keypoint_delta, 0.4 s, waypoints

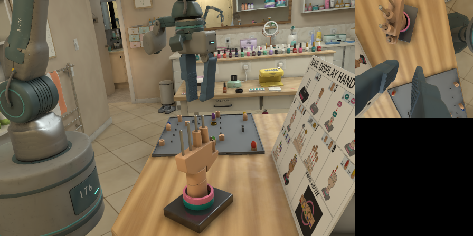R 23 178 671, -1 100 0, -72 -1 69, 28. Camera 1291, -3 33 95, 100 10 0

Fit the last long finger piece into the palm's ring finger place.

R512609626501500499505501503
